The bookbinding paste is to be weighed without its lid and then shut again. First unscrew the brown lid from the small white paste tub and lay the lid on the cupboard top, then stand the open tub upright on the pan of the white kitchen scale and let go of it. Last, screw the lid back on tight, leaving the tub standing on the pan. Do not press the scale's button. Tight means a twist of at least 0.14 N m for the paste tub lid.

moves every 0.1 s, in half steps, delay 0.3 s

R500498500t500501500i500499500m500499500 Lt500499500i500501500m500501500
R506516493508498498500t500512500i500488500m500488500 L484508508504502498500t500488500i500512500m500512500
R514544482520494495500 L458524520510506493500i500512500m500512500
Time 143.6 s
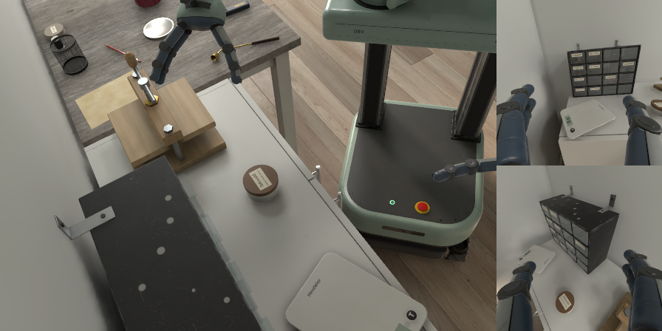C554 R456639400485550414402502518126t500425646i512574647m488574647e486616463 L566667341413507450451514586126t500575645i512426647m488426647e624658395

R523582469535490490500t500511499i500489499m500489499 L429540531518510487500t500489500i500511500m500511500
R532616460550486485500t500507499i500490499m500490499 L409552541524512484500t500493499i500511499m500511499
R540638459561484484500t500506500i500496500m500496500 L398558550525512482500t500494500i500504500m500504500
R546650463570484485500t500506500i500495500m500495500 L394560557524512480500t500494500i500504500m500504500
R553654471578484487500t500501500i500499500m500499500 L394562561523512478500t500499500
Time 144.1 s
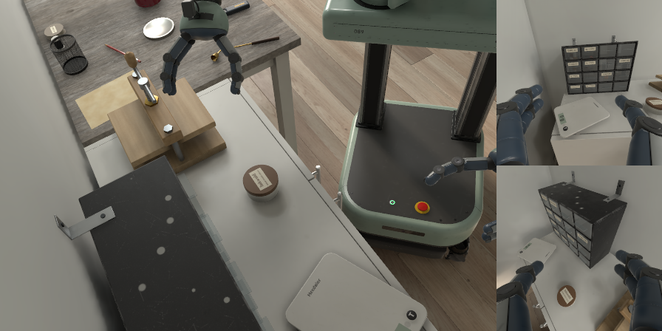C554 R458646398489559420401503516105t500438646i512560647m488560647e486617460 L560670344412513453455511588106t500562646i512439647m488439647e620658396

R556654478587486492500t500502501i500491500m500491500 L394560566523512478500t500498501i500508500m500508500
R558652486594486498500t500501500i500498500m500498500 L396558569521510479500t500499500i500503500m500503500
R559648494601488503500t500504500i500496500m500496500 L395556574518510478500i500501500m500501500
R550638498588490507500t500514500i500491500m500491500 L397552577515508480500t500488500i500508500m500508500
R536624501561494507500t500501500i500502500m500502500 L399550581513508481500t500499500i500500499m500500499
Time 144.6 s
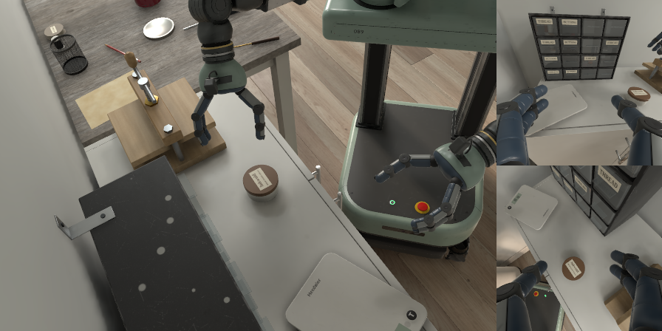C554 R468676393502590455400506508092t500443646i512552647m488552647e485625439 L540682355412530464462502593093t500557646i512447647m488447647e605659399

R521606501 L401546584511506481500t500495500i500505500m500505500
R510586502i500506500m500506500 L400542589509506482500t500504499i500496500m500496500
R504562500 L402536593505506482500
L404532596504506485500i500496500m500496500
R500516500 L406528600500506487500
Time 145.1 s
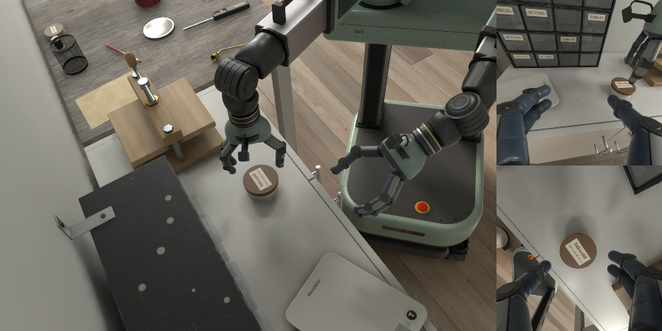C554 R475701393500600499400500504087t500448646i512552647m488552647e490639414 L520693370415545472467497594083t500551646i512451646m488451646e588660406

L407524603500506491500
L415524597498506492500
L426528588
L448538564498504496500
L470548539
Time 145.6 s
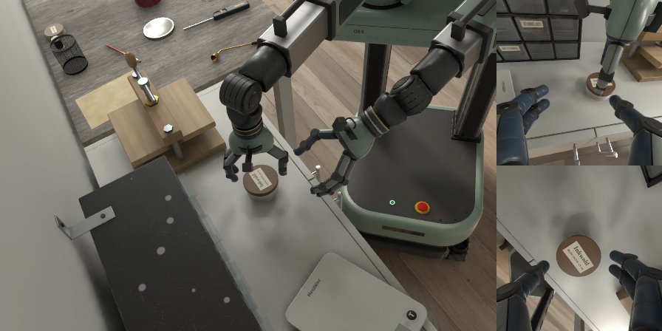C554 R475707393500600500400500504089t500446646i512553647m488553647e491646413 L500700390419553476470499596089t500554645i512447647m488447647e569662420

L487546519
L496530506
hold
hold
L502500499
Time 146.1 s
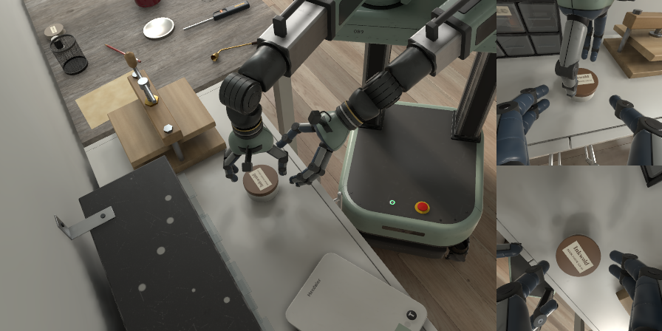C554 R475707394500600500400500504089t500446646i512553647m488553647e491646413 L493707398420555476472500596089t500554645i512447647m488447647e563667425

hold
hold
hold
hold
R502496499 L502496499
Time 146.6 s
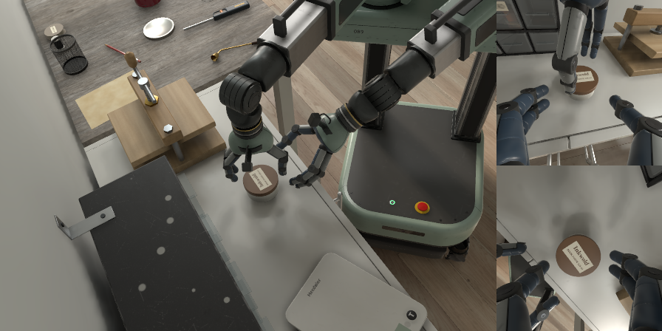C554 R475707394500600500400500504089t500446646i512553647m488553647e491646413 L493709398419555477472500596089t500554645i512447647m488447647e563668426

hold
hold
hold
R502500499 L499502498
R502516499 L489520496
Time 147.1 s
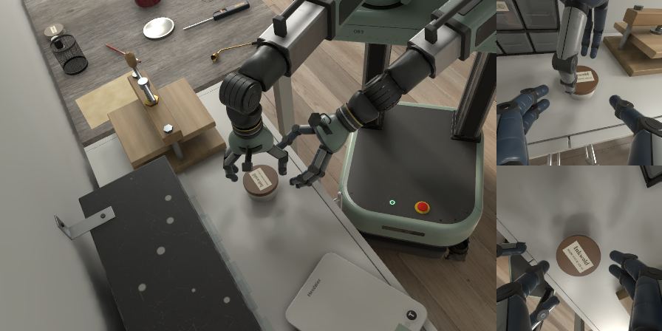C554 R475707393500600500400500504089t500446646i512553647m488553647e491646413 L493708398420555477472500596089t500554645i512447647m488447647e563668426

R500534500 L477540493
R500542500503500501500 L462556489
R500540500 L451562485
R500528500 L446550484
L444536484
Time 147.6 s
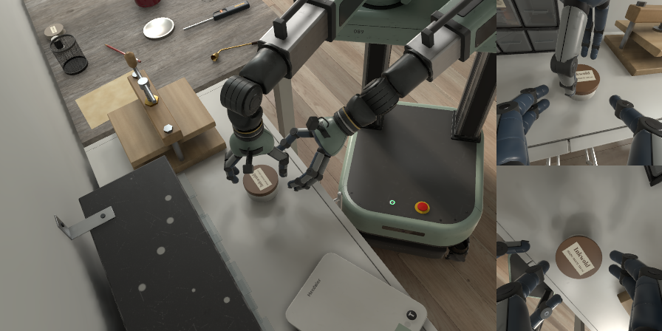C554 R475710393500600500400500504089t500446646i512553647m488553647e491647413 L492712398419554477472500596089t500554645i512447647m488447647e562670425

L449520486
L458508487
L472502491
hold
hold
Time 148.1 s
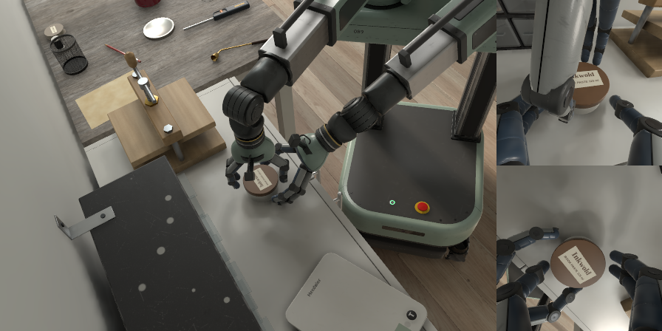C554 R475715393500600501400500504089t500446646i512553647m488553647e491651413 L482720395420555477472500596089t500554645i512447647m488447647e552678421

hold
hold
Rt500508500i500494500m500494500 Lt500491500i500506500m500506500
Rt500504500i500498500m500498500 Lt500485500i500512500m500512500
Rt500513499i500492500m500492500 Lt500487500i500512500m500512500
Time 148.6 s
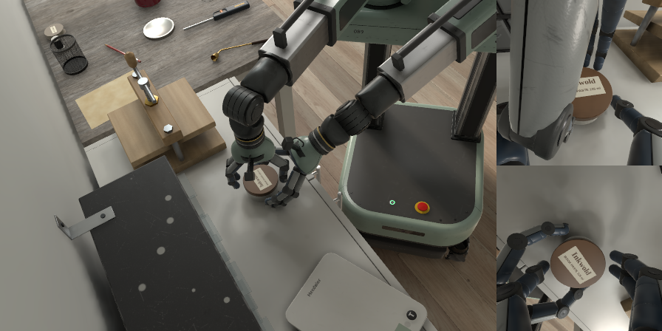C554 R475715393500600501400500504089t500446646i512553647m488553647e491652413 L479720394420555477472500596089t500554645i512447647m488447647e548679420

Rt500497500i500495500m500495500 Lt500505500i500512500m500512500
Lt500501500i500504500m500501500
Rt500496500i500499500m500499500 Lt500488499i500510499m500507499
Rt500511500i500491500m500491500 Lt500474497i500517498m500514498
Rt500524498i500483499m500483499 Lt500475496i500520497m500517497
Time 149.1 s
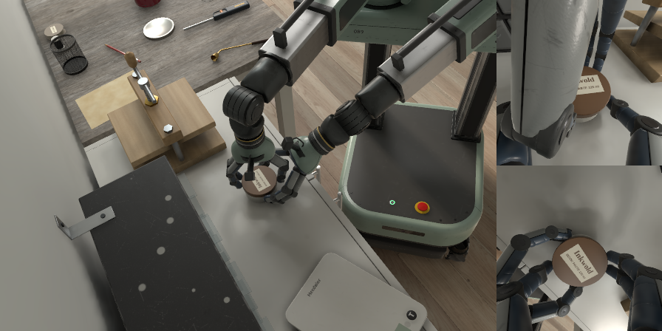C554 R475715394500600501400500504078t500451646i512547647m488547647e491652413 L479720394420555477472500596072t500547646i512457647m488460647e548679420

Rt500529495i500478497m500478497 Lt500471494i500527495m500523496
Lm500524496
Rt500528494i500476496m500476496
R502500499t500526496i500477497m500477497 Lt500471494
R502504499500496500500t500524496i500478497m500478497
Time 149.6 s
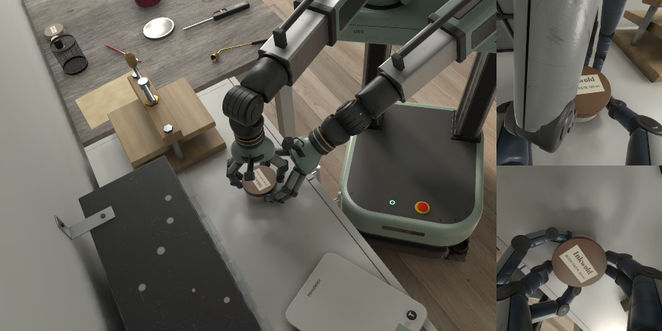C554 R475715393500600501400500504073t500454646i512544647m488544647e491652413 L479720394420555477472500596066t500543645i512459647m488461646e548679420

R502504499500476500500t500523497i500480498m500480498
R502504499500452500500t500521497i500481498m500481498
R502502499499432498500t500521498i500482498m500482498
R502502499499422498500t500520498
R502502499499418498500m500483498 L500498500
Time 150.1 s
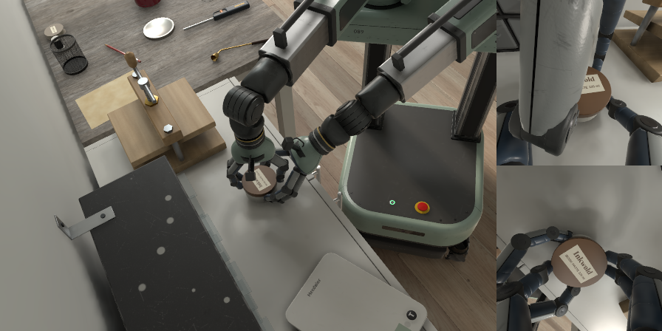C554 R475715393500600501400500499073t500454645i512544647m488544647e491652413 L479720394420555477472500596066t500543645i512459647m488462646e548679420

R504502498500420500500
R504502498500438500500t500519498i500483498
hold
hold
hold
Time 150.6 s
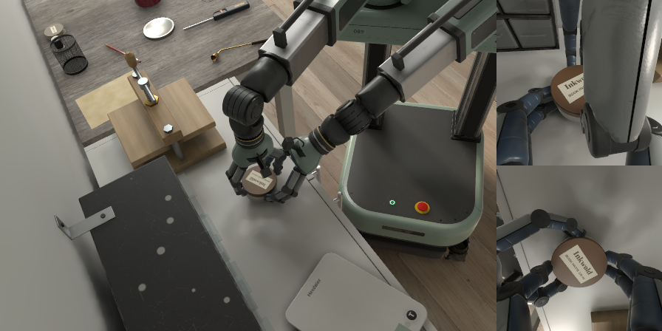C554 R475715393499600500412500453073t500454645i512544647m488544646e491652413 L479720394420555476471500596066t500543645i512459646m488462646e548679420

hold
hold
Rt500514499i500487499m500487499 Lt500479496i500519497m500517497
Rt500505500i500496500m500496500 Lt500493500i500507500m500506500
Rt500499500i500501500m500501500 Lt500501500i500499500m500499500
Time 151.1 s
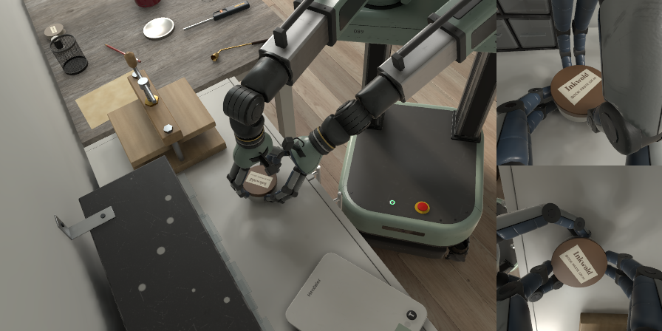C554 R475715393499600500418499443073t500454645i512544646m488544646e491652413 L479720394420555476472500596066t500543645i512459646m488462646e548679420

Rt500497500i500503500m500503500 Lt500503500i500497500m500497500
Rt500495500i500505500m500505500 Lt500505500i500495500m500495500
Rt500492500i500508500m500508500 Lt500512500i500488500m500485500
Rt500495500i500506500 Lt500509500i500488500m500483500
Ri500503500m500504500 Lt500505500i500493500m500489500
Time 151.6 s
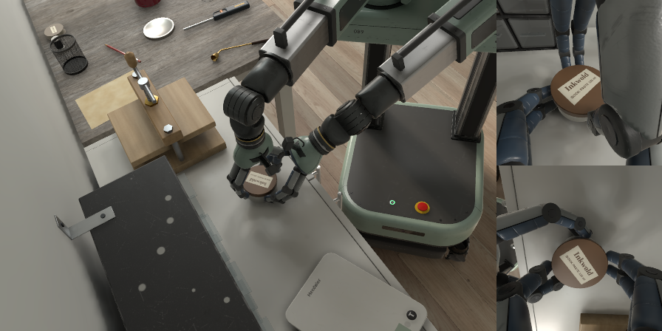C554 R475715393500600500418500443079t500451645i512547646m488547646e491652413 L479720394420555477472500596071t500546645i512456647m488459646e549679420

Rm500501500 Li500499500m500498500
Lt500499500m500502500
L507498501
R500496500 L530494508
R499494498500504500500 L556488516m500501500
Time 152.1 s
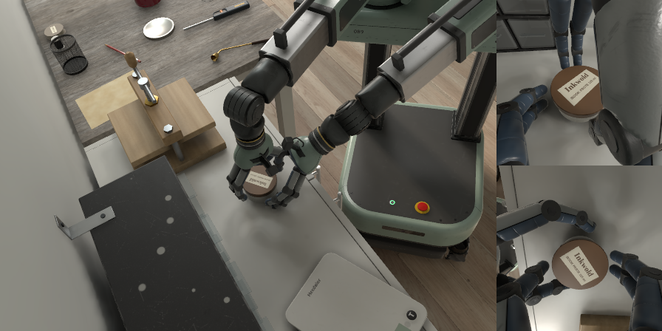C554 R475715393500600500418500443090t500446645i512553646m488553646e491652413 L479720394420555477472500596092t500555646i512446647m488445647e548679420

R500494500500528500500 L576482520
R500496500500556500500 L578480521
R500498500500592500500 L559484517
R500498500500618500500
R500498500500634500500
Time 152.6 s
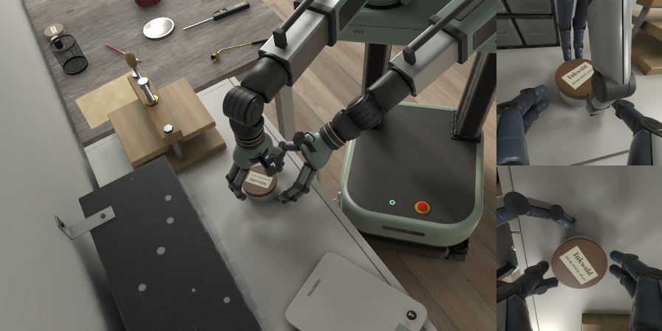C554 R475715393500600500415500448090t500446645i512553646m488553646e491652413 L486719396419555477472500596090t500554646i512446647m488447647e554678422

R501498502500642500500 L504498500
R503498501500644500500
R503498501500644500500
R503498501501632502500
R502498499501612502500
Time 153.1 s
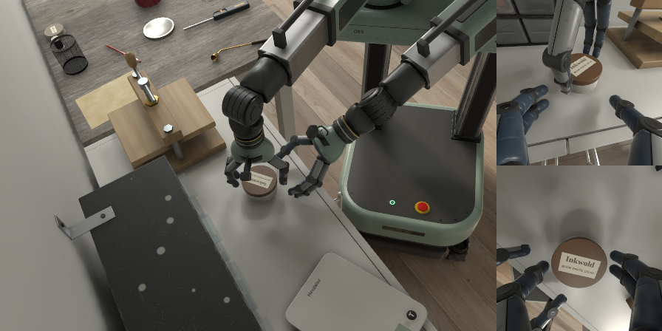C554 R475715393500600500403500523090t500446645i512553646m488553646e490652413 L492717398419555477472500596090t500554646i512446647m488447647e561676425

R502498499501578502500
R500498500500544500500
hold
hold
hold
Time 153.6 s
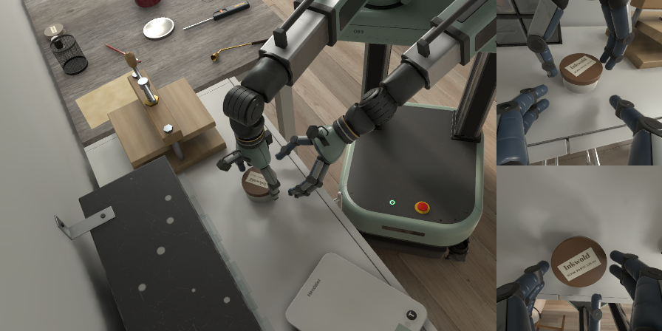C554 R475715393500600501445499583090t500446645i512553646m488553646e491652413 L492717398420555477472500596090t500554646i512446647m488447647e561676425

hold
Rt500506500i500494500m500494500
Rt500502500i500499500m500499500
Rt500508500i500494500m500494500
Rt500502500i500495500m500495500
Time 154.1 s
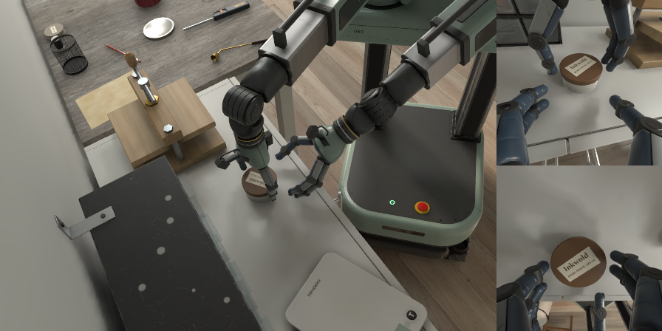C554 R475715394500600500449500586090t500446645i512553646m488553646e490652413 L492717398420555477472500596090t500554646i512446647m488447647e561676425

Rt500508500
Rt500496500i500495500m500495500
Rt500495500i500499500m500495500
Rt500501500i500497500m500498500
Rt500516500i500489500m500490500
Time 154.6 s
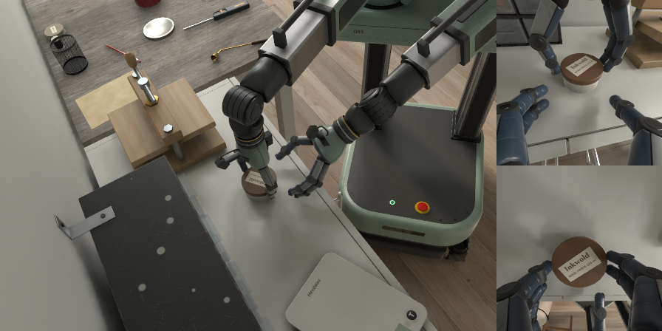C554 R475715394500600500449500586077t500453645i512547646m488546646e490652413 L492717398420555477472500596090t500554646i512446647m488447647e561676425

Rt500528497i500480498m500482498
Rt500530495i500477497m500477497
R502502499t500528495i500478497m500479497
R502504499500496500500m500478497
R502504499500472500500t500524496i500479497m500480497
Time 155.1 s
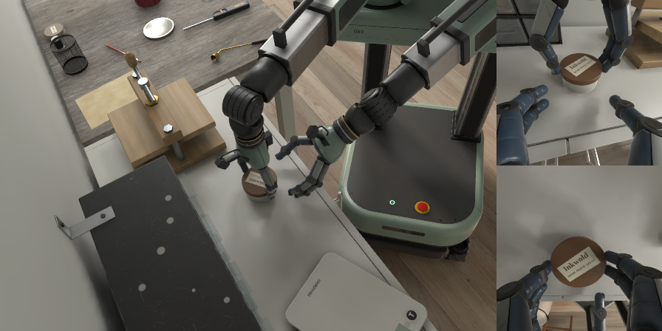C554 R475715393500600500449500586073t500453646i512544646m488543647e490652413 L492717398420555477472500596090t500554646i512446647m488447647e561676425

R500504500500442500500t500523497i500480498m500481498
R500504500500404500500t500521497i500481498m500482498
R502502499500378500500t500521498i500482498m500483498
R501502497500360500500t500520498i500483498
R501502497501352497500m500484498
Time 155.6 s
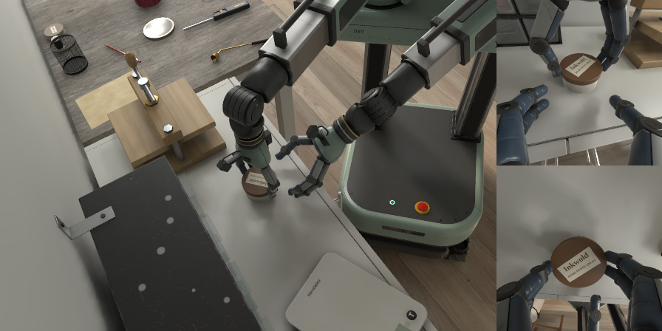C554 R475715394500600501436499577073t500454645i512544646m488543646e491652413 L492717398419555477472500596090t500554646i512446647m488447647e561676425

R501502497501350497500t500519498
R501502497501348497500
R502502499499348498500
R502502499500348500500
R502502499500348500500
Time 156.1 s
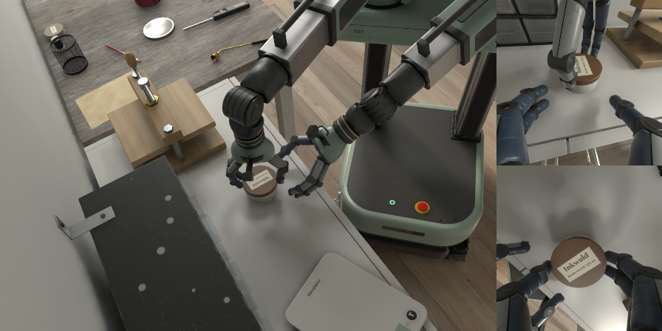C554 R475715393500600501400500498073t500453645i512544646m488543646e490652413 L492717398420555477472500596090t500554646i512446647m488447647e561676425

R504502498502348499500i500484499m500485499
R504502498502348499500
R504502498502348499500t500519498
R503502501501348497500
R503502501502348499500
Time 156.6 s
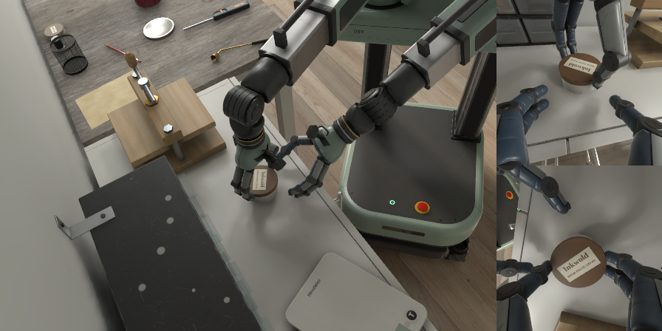C554 R475715393499600500446500416073t500453645i512544646m488543646e491652413 L492717398419555477472500596090t500554646i512446647m488447647e561676425

R503502501502346499500
R503502501502346499500
R503502501502348499500
R501502502502348499500
R501502502502348499500
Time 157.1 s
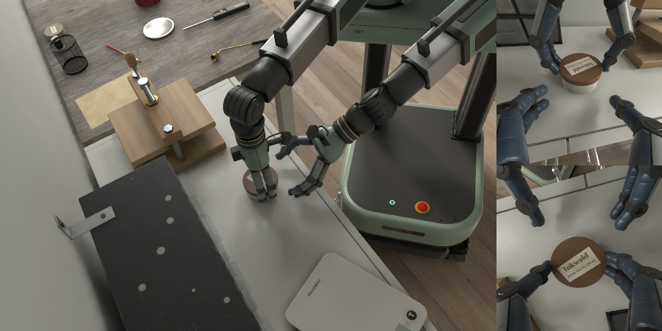C554 R475714393500600500540500408073t500453645i512544646m488543646e491651413 L492717398419555477472500596090t500554646i512446647m488447647e561676425

R501502502502348499500
R501502502500348500500
R501502502500350500500
R501502502500362500500
R501502502501382502500
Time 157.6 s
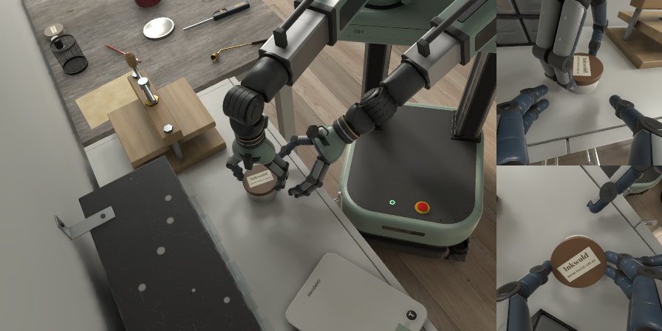C554 R476714393500600500598500483073t500453645i512544646m488543646e491651413 L492717398419555477472500596090t500554646i512446647m488447647e561676425

R500496500501418502500
R500488500
R500478500
R500472500
R500472500
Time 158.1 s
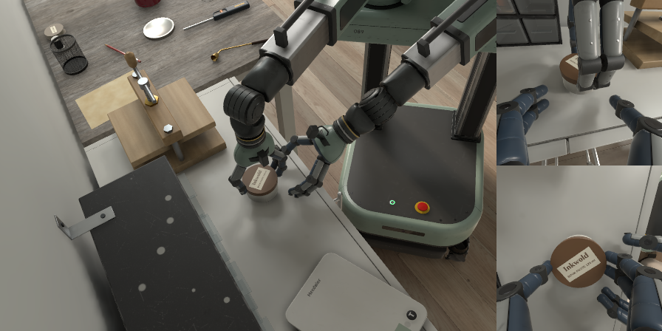C554 R476714393500600500582500557073t500453645i512544646m488543646e491651413 L492717398419555477472500596090t500554646i512446647m488447647e561676425

R500478500
hold
hold
hold
hold
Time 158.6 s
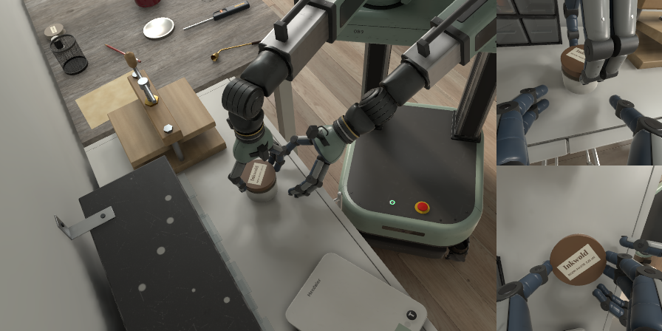C554 R475710393500600500579500561072t500453645i512544646m488542647e491648413 L492717398420555477472500596090t500554646i512446647m488447647e561676425

R499478507498502501500 Lt500503500i500498500m500497500
R496460520496506502500 L500496500
R487460552492516506500 L500488500503500492500
R479476587487526510500 L498476501505500482500m500499500
R473502612490534507500 L496464500509500472500
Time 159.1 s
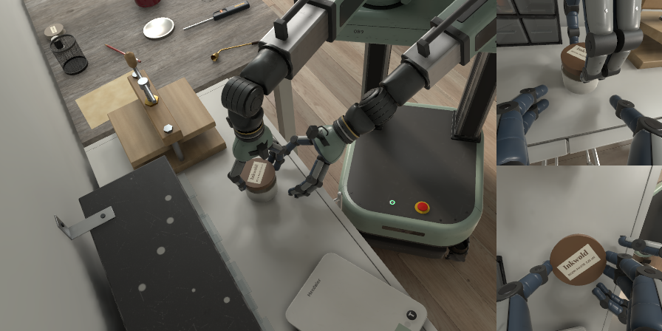C554 R475708394499600500579500561072t500453645i512544646m488542647e491647413 L492717398420555477472500596092t500555646i512446647m488446647e561676425

R470522620498536501500 L492460497510500464500
R470540609506534495500 L482462491512498459500
R475554592511530490500 L472468487511498457500
R482564564509520491500 L462474485513498456500
R489570538 L457478485511498457500
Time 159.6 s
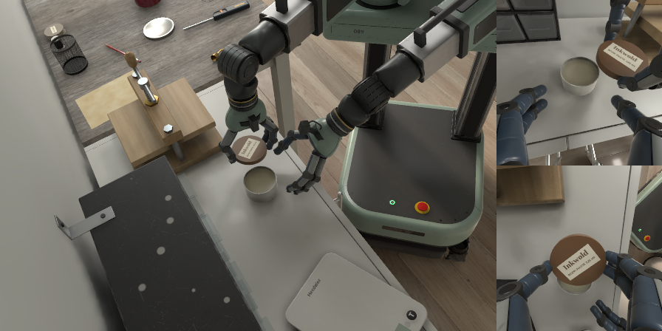C554 R471707411496600495589506546072t500453645i512544646m488542647e491645429 L491713398428566480473500596095t500557646i512445647m488444647e557668424

R495564518t500518499i500485499m500487499 L458480487511498462500
R499552507 L461482487508500465500
R501534502 L468486489509500472500
L476490491507500477500
L484492494
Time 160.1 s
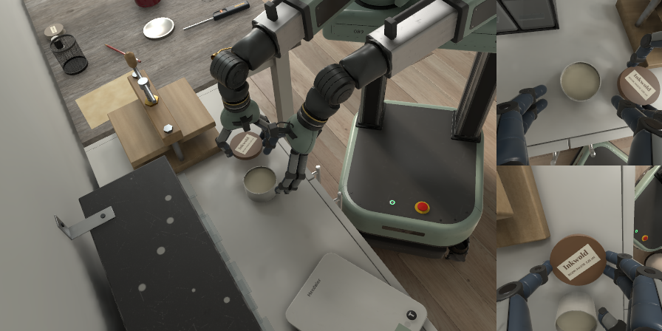C554 R468719421500600500593500536073t500453645i512544646m488542647e487654437 L484709396448584485472500596095t500557646i512445647m488444647e540656418

Rt500519498i500484498m500486498
hold
L500498500
R502500499
hold
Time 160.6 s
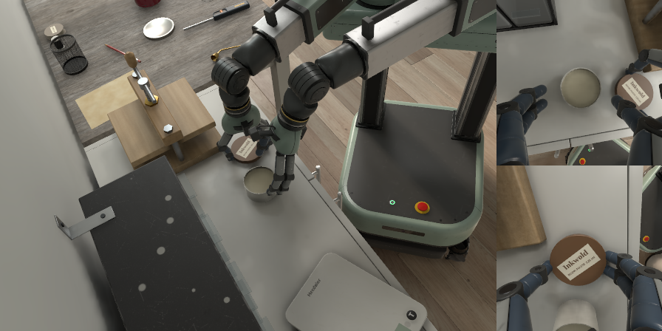C554 R468722421500600500593500536072t500453645i512544646m488542646e486657437 L481708394459590488471500596095t500557646i512445647m488444647e528651414

Rt500514499i500488499m500490499 L500502500
Rt500505500i500496500m500497500 L493516499
Rt500499500i500501500m500501500 L485534496
Rt500497500i500503500m500503500 L478546495
Rt500496500i500506500m500506500 L478548495
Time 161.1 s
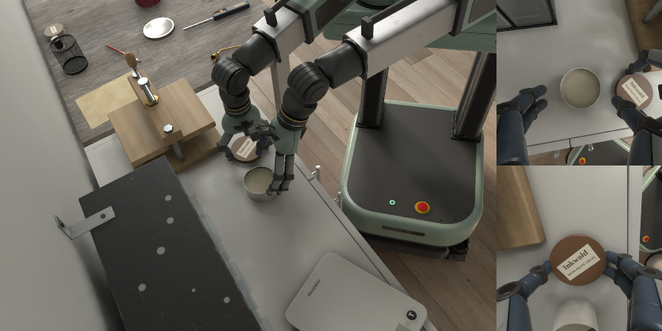C554 R468722421500600500593499536073t500452645i512544646m488542646e486657437 L480708395459590488471500596095t500557646i512445647m488444647e527651414

Rt500490500i500512500m500515500 L480542496500502500500
R502496499i500513500m500517500 L485534496
R502482499t500496500i500512500m500515500 L489522496
R502464499t500501500i500504500m500510499 L495510498500500500500
R502452499i500499500m500499500
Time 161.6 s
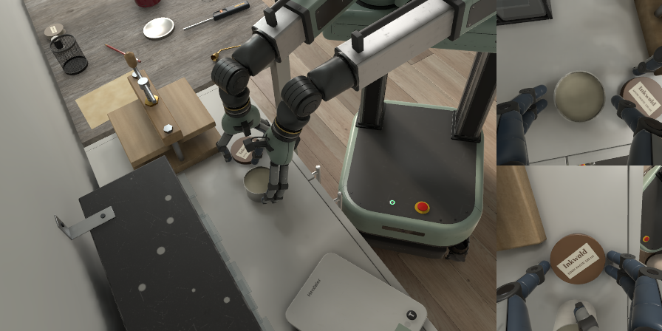C554 R468722421500600500593500536089t500445646i512551646m488550646e486657437 L477716394459591488472500596095t500557646i512445647m488444647e524657413

R502452499i500497500m500495500
R502464499i500497500
hold
hold
hold
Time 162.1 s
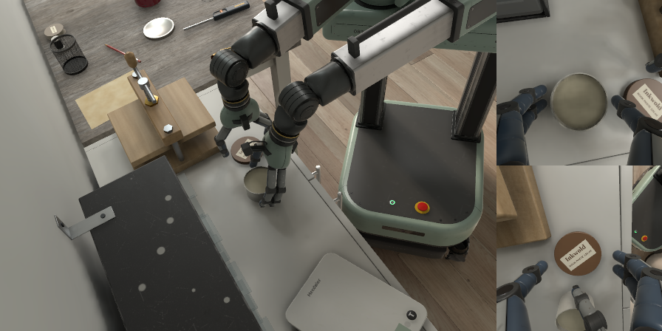C554 R468716421500600500593500536096t500444645i512557646m488557646e487653437 L476718394459591488472500596095t500557646i512445647m488444647e523660412

hold
hold
Lt500488500i500511500m500512500
Lt500487500
Li500511500m500512500
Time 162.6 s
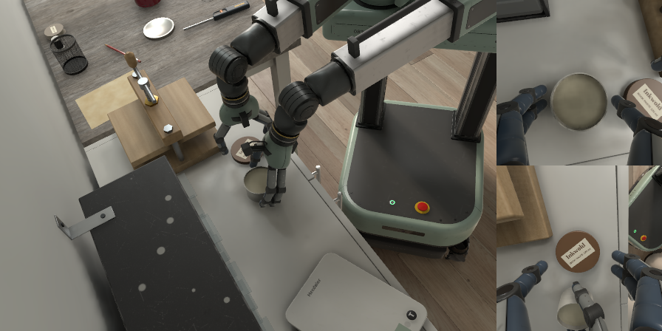C554 R468714421500600500593500536095t500444645i512556646m488556646e487651437 L476718394459591488472500596095t500557646i512445647m488444647e523660412

Li500504500m500505500
Lt500509500i500504500m500505500
Li500504500m500499500
Li500504500m500499500
Lt500487499i500507499m500507499
